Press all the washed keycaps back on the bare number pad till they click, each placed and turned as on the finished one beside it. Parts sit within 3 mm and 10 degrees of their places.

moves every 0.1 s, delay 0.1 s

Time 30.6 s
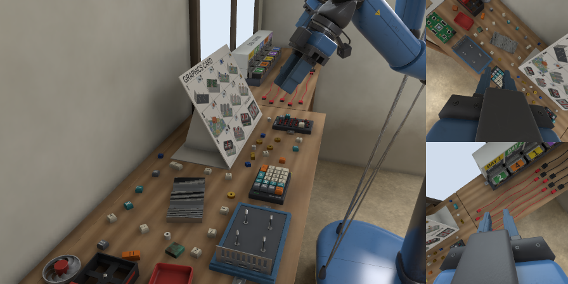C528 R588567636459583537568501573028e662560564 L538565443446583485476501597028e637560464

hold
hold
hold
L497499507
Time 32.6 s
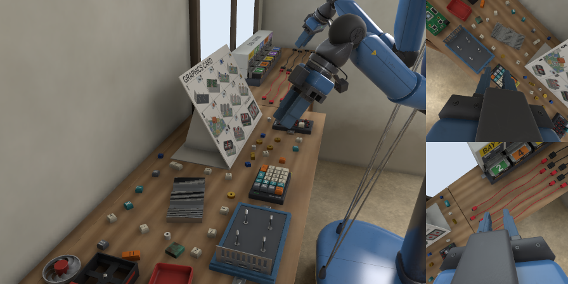C528 R590587632459583538568500573028e663580562 L540587439445583486476500597028e638580463

R501519499e500520500 L500519499e499520500
R501516499e498520501 L500516499e498520499
R500511500e496518503 L500511500e496518499
hold
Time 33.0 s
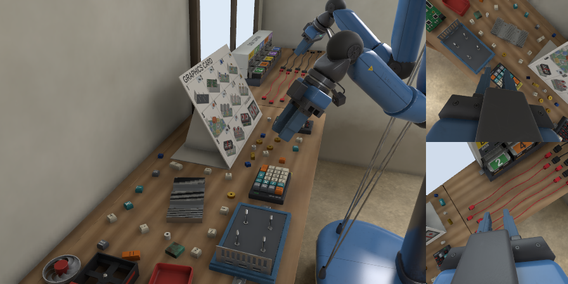C528 R590594632458582538568500573028e663589563 L540594439445582486476500597028e637589463

hold
hold
hold
hold
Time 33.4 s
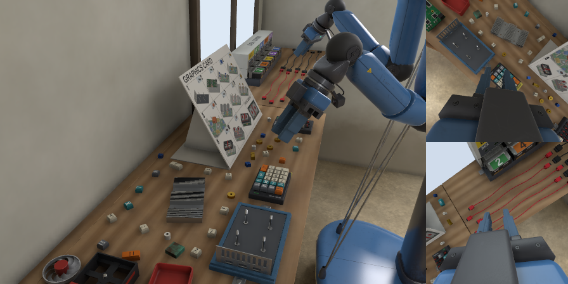C528 R590594632459583538568500573028e663589563 L539594439445583486476500597028e637589463

R495505494499500501500
R490511488498498501500
R485518481499493499500
R480522474500488497500
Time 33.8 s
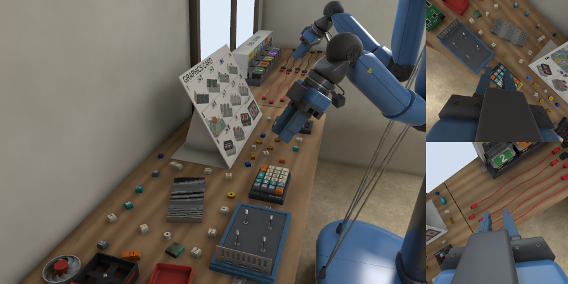C528 R587598628457583536566502575028e664589562 L539594439445583486476500597028e637589463

R477525466500482494500
R476528459501476492500
R476528453501474491500
R476526450501473491500
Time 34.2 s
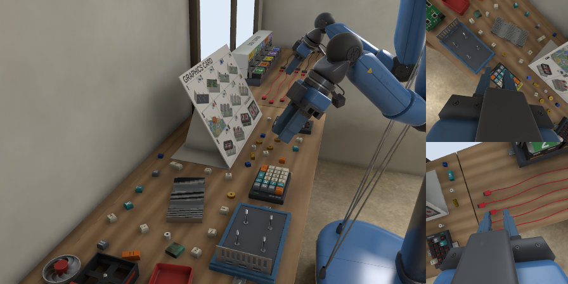C528 R575611609458588522536494593028e667589562 L540594439445583486476500597028e637589463

R477523447501473492500
R479520445501473492500
R480516444501472493500
R480512443502472493500
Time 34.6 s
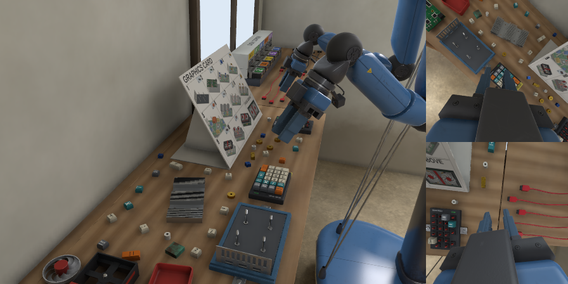C528 R567619588462592509500490599028e664589565 L540594439445583486476500597028e637589463

R482508442502473493500
R482505442502472493500
R483502442503472493500
R484500441503472493500
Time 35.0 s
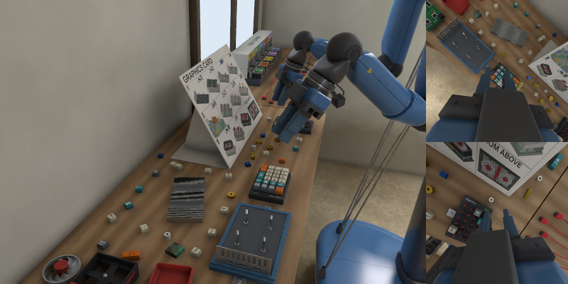C528 R558623559472596499453488587028e651589566 L539594439445583486476500597028e637589463

R484499441503472493500
R484499441504472493500
R485499441504472494500
R485499442503472494500
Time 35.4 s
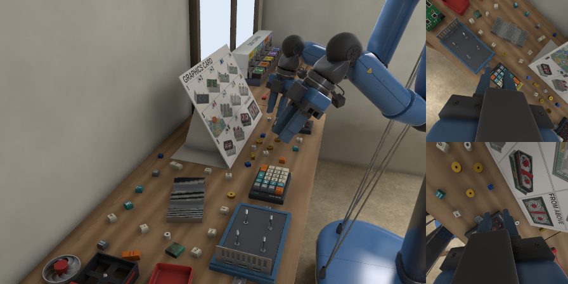C528 R552623533484599496420489558028e635586559 L539594439445583486476500597028e637589463

R485499443504473494500
R485499444504473495500
R485500448503472495500
R486501454503473494500
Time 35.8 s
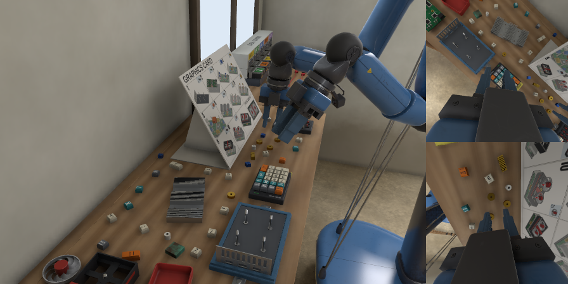C528 R546624511493600497403494524028e623580549 L539594439445583486476500597028e637589463

R489505464503478495500
R491508475502485497500
R495509488500492499500
R499507496
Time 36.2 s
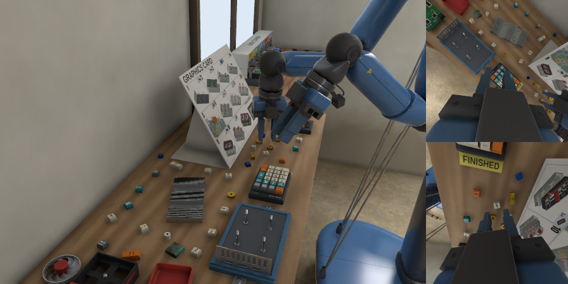C528 R541627496501600500400501494028e610569537 L539594439445583486476500597028e637589463

R500505500
hold
hold
R500500500
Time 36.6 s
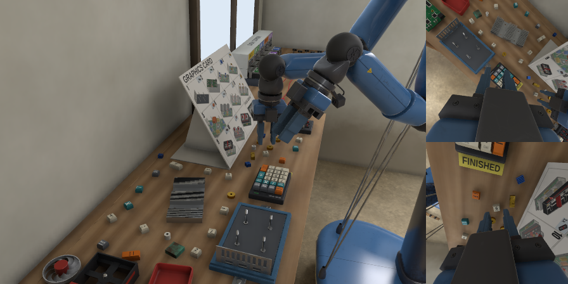C528 R541628496500600500400500494028e610569537 L540594439445583486476500597028e637589463

hold
hold
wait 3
R500499501
hold
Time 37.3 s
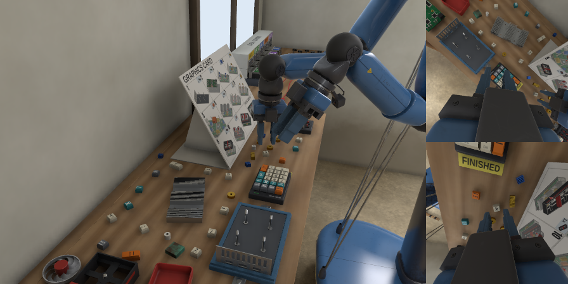C528 R541628496500600500400500494028e610569537 L539594439445583486476500597028e637589463

hold
hold
R501512499
R502523498
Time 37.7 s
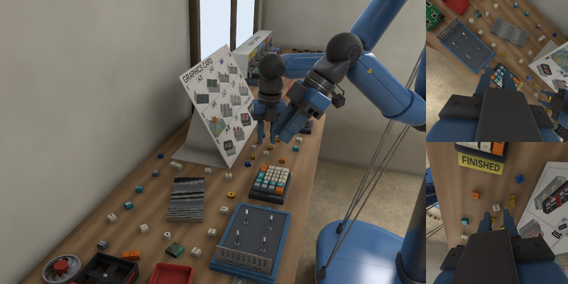C528 R541630496500600500400500494028e610569537 L540594439445583486476500597028e637589463

R501521499
R500514500
R500509500
R500506500
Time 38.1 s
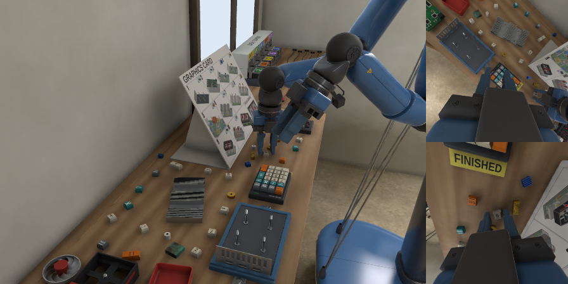C528 R542638496500600500400500494028e610569537 L539594439445583486476500597028e637589463

hold
hold
R500500500500500500485
hold
hold
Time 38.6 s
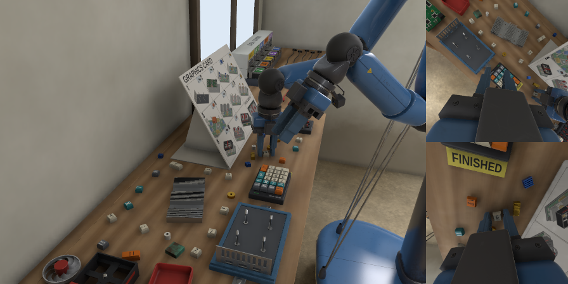C528 R542638496500600500400500494026e610568537 L539594439445583486476500597028e637589463

hold
hold
hold
R500491500500500500495
R501481501500501500500
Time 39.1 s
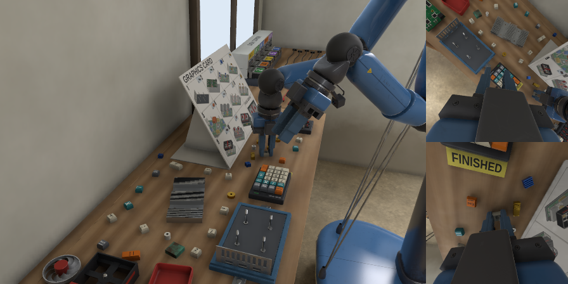C528 R542638496500600500400500494017e610569537 L539594439445583486476500597028e637589463

R505473507501509500500
R510469514501519500500
R518475526500530500500
R525485537500538499500
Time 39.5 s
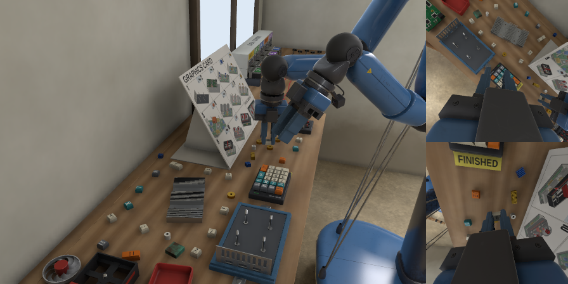C528 R544626500499600500401499515017e616574542 L539594439445583486476500597028e637589463

R528493542500542499500
R528498542500543499500
R529501543500543499500
R529501543500543500500
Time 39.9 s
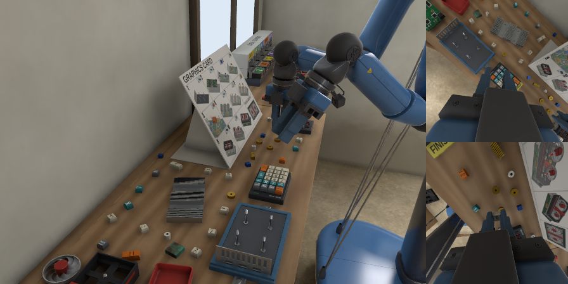C528 R556623519500600499429500571017e629583553 L539594439445583486476500597028e637589463

R528501543499543502500
R528501542498542503500
R527501540499542502500
R524502537499541501500
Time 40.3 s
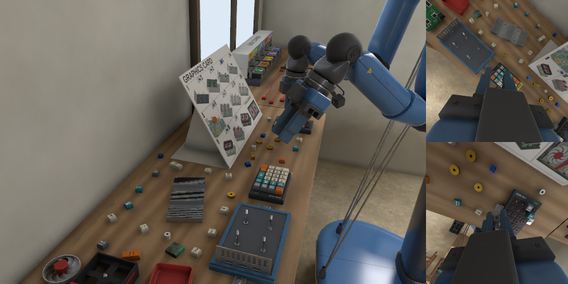C528 R567623535496600498479501598017e642587561 L539594439445583486476500597028e637589463

R518503528499533500500
R513505518500523499500
R507505509501512497500
R503505504501504495500
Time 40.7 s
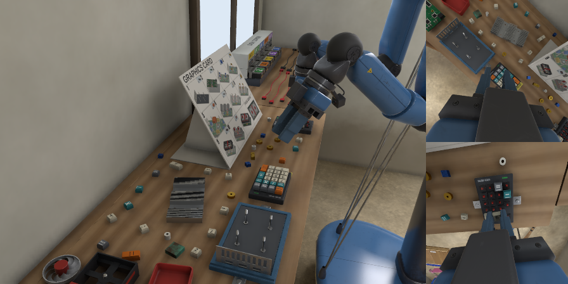C528 R576625548496600499531502595017e653589565 L540594439445583486476500597028e637589463

R501503501
hold
R500500500
hold
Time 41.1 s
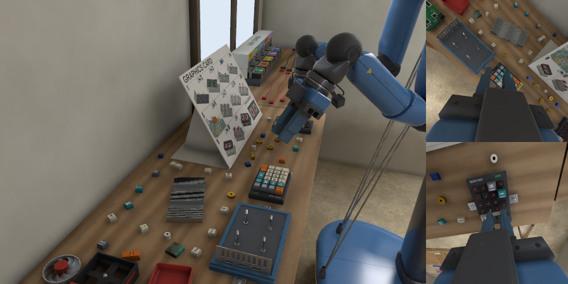C528 R577626549500600500533500594017e652589565 L539594439445583486476500597028e637589463

hold
hold
R500507500500500499500
R500513500
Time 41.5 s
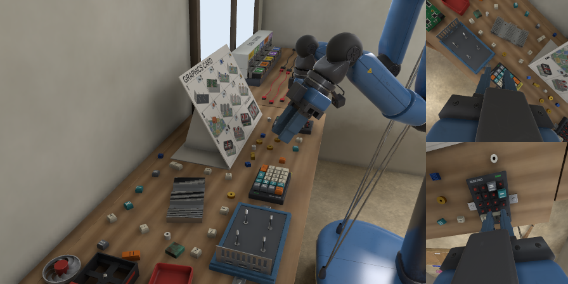C528 R577627549500600500533500594017e652589565 L539594439445583486476500597028e637589463

R500510501
R500505501
R500505500
R500506500
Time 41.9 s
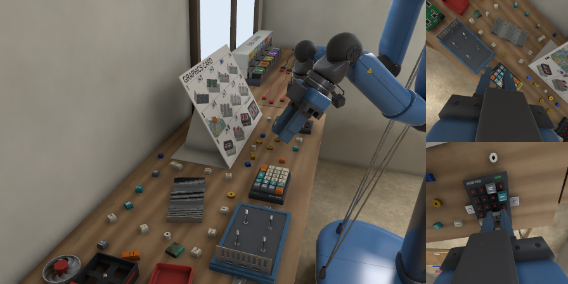C528 R576631549500600500533500594017e653589565 L540594439445583486476500597028e637589463

R500505500
R500503500500500500510
R500502500500500500504
hold
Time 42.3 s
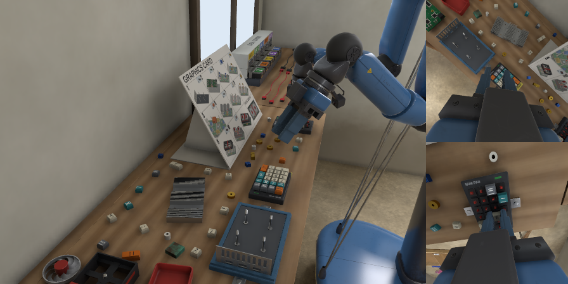C528 R576633549500600500533500595017e653589565 L539594439445583486476500597028e637589463

hold
R501499500
R501494500
R501490502
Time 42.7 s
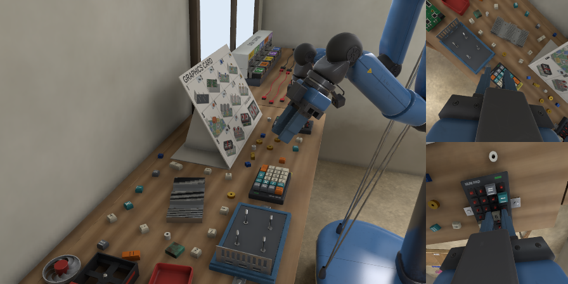C528 R577632549501600500533500594021e653589565 L539594439445583486476500597028e637589463

R502493507502500500500
R504498511503500499500
R503503508
R501506503
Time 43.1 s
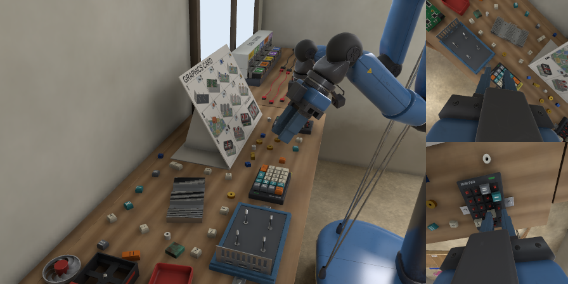C528 R578631553501600502533497594021e654589565 L540594439445583486476500597028e637589463

hold
R500503500
hold
hold
R500512500 L500500500
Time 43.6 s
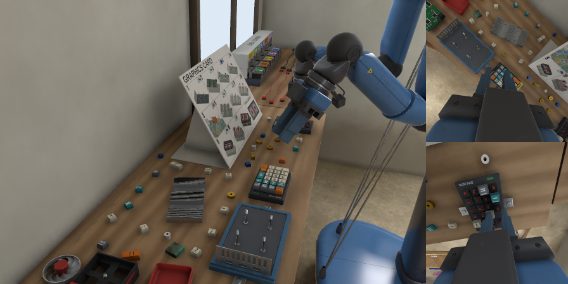C528 R578631553501600502533498594021e654589565 L540594439445583486476500597028e637589463

R500519500
R500519500
R500519501
R500518501
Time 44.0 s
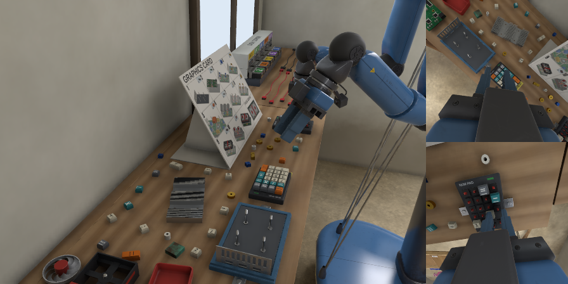C528 R578631553499600501533499595021e654589565 L541594439445582486476500597028e637589463

R500517500
hold
hold
R500500499500500499500
R499485495499498500508
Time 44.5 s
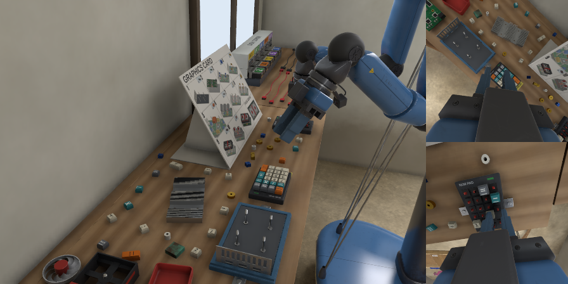C528 R578631553500600501533499595021e654589565 L540594439445582486476500597028e637589463

R494478482499491503500
R493481470499481505500
R494489465500470503500
R493495463501461501500
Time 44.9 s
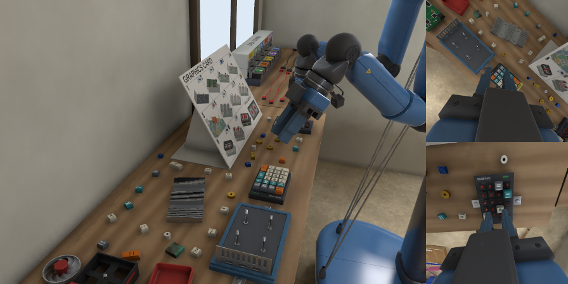C528 R576624545496600499518502598028e652589564 L539594439445583486476500597028e637589463

R492499462501458501500
R492502463501457500500
R493507464502457498500
R495512467502459496500
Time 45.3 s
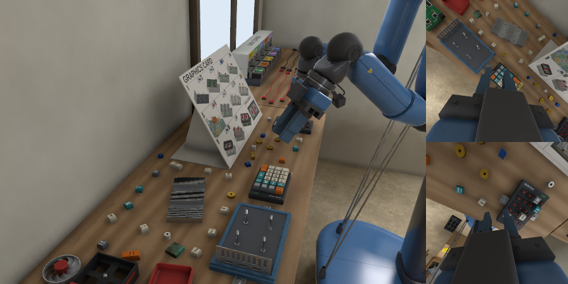C528 R572624527497600499449499586028e643587558 L540594439445583486476500597028e637589463

R497518477501466497500
R498521488500476499500
R499517496500488500500
R500510499
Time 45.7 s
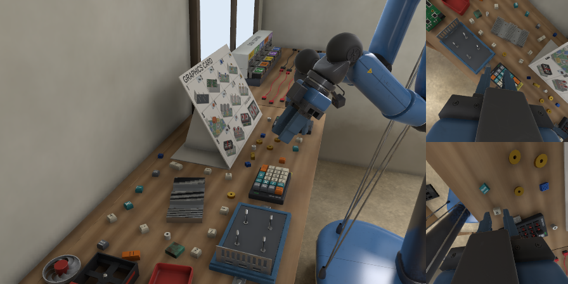C528 R571632518501600500416500555028e640586555 L540594439445583486476500597028e637589463

R500505500
hold
R500501500
hold
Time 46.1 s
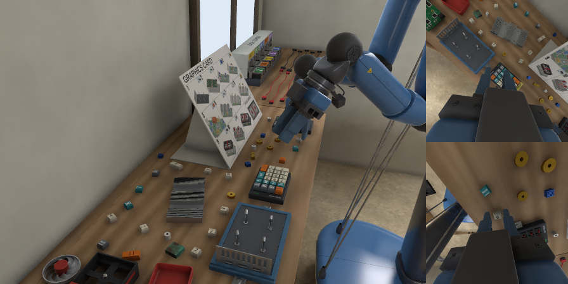C528 R571634518500600500416500554028e640586556 L540594439445583486476500597028e637589463

hold
hold
R501505500500499500500
R501510499
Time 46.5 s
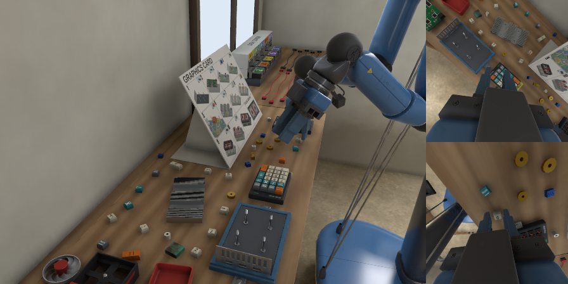C528 R571635518500600500416500554028e640587556 L540594439445583486476500597028e637589463

R501510499
R500506500
R500503500
hold
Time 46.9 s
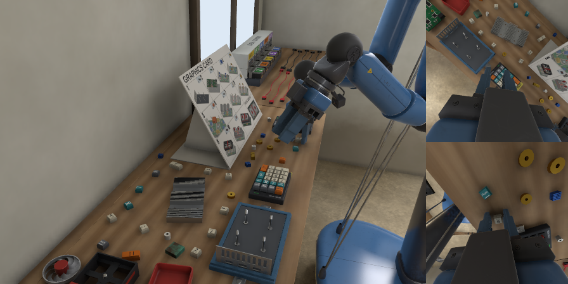C528 R571638517500600500415500553028e641587556 L540594439445583486476500597028e637589463

hold
R500500500500500500485
hold
hold
hold
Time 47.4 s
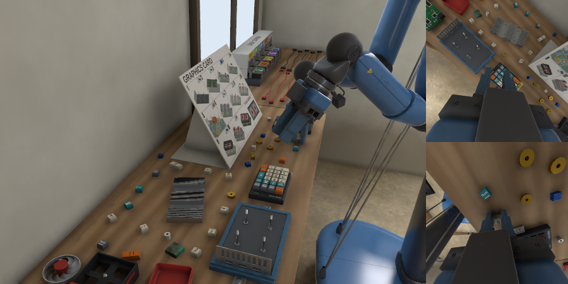C528 R571638517500600500416500553017e641587556 L540594439445583486476500597028e637589463

hold
hold
R500491500500500500495
R501482501500498500500
R501476505500490500500
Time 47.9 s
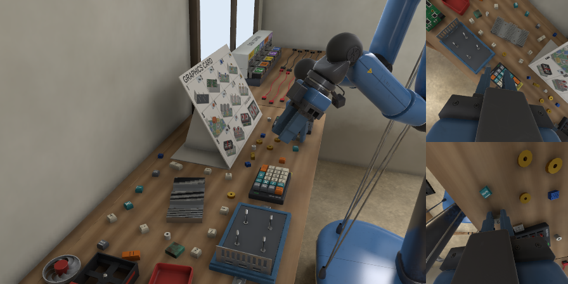C528 R571634517500600500415500552017e640587556 L540594439445583486476500597028e637589463

R501474511500480500500
R501477518500468500500
R502483524500458500500
R502490528500454503500
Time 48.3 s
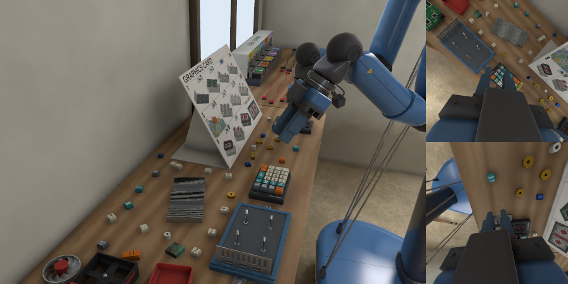C528 R572624525500600500400500508017e641587558 L540594439445583486476500597028e637589463

R501495530500453505500
R502498531501453504500
R502500531502453502500
R502502531503453501500
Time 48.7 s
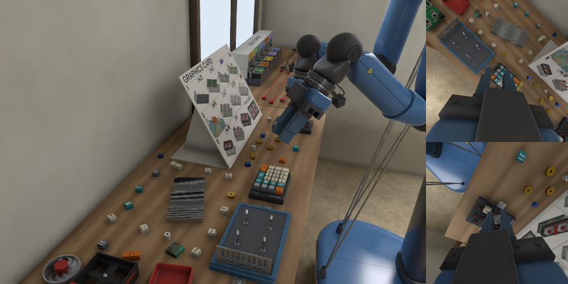C528 R572623539495600498420495440017e648588563 L540594439445583486476500597028e637589463

R503504530503455500500
R503507524502463498500
R503510517502474496500
R502509509502486497500
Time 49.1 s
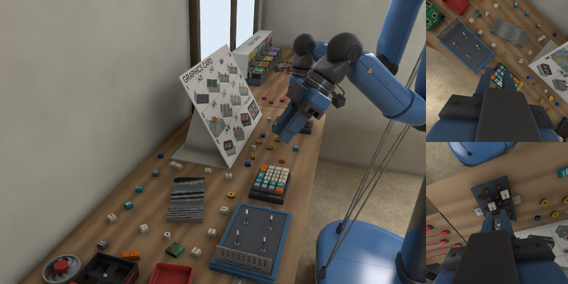C528 R574626550499600499464499407017e650589564 L540594439445583486476500597028e637589463

R500506502
R500503499
hold
R500500500
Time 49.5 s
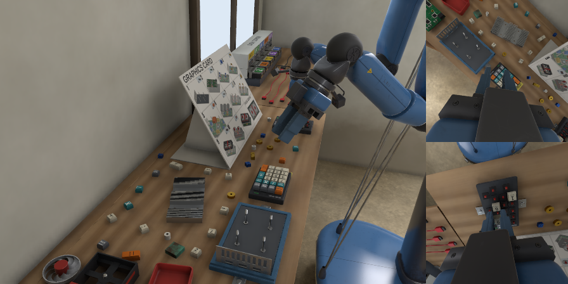C528 R574628550500600500467500405017e650589564 L540594439445583486476500597028e637589463

hold
hold
R501504500
R502507499
R502508499
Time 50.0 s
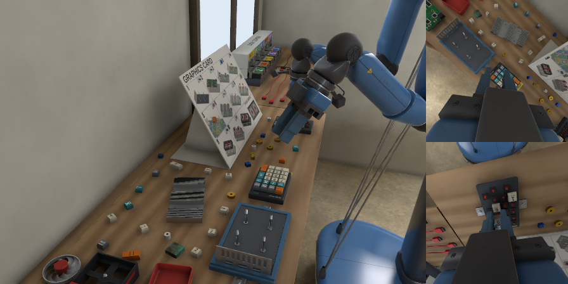C528 R574630550500600500467500405017e651589565 L540594439445583486476500597028e637589463

R501507500
R500505500
R500503500500500500510
R500502501500500499504
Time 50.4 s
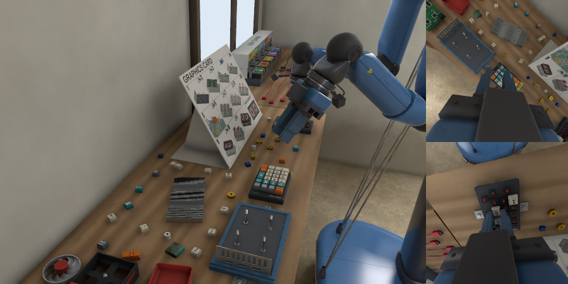C528 R574632550500600500467500405017e651589565 L540594439445583486476500597028e637589463

hold
hold
R500500500
R500495499
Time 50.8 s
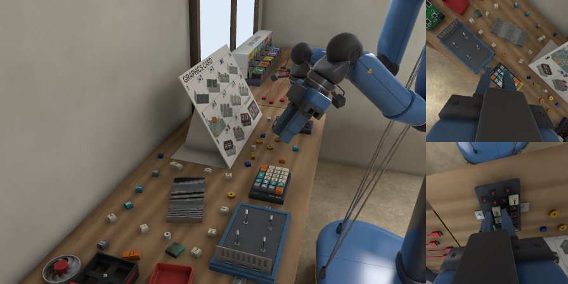C528 R574632550501600500467500406021e651589565 L540594439445583486476500597028e637589463

R499491498
R495493494499500501500
R493499490498500501500
R495507493498500501500
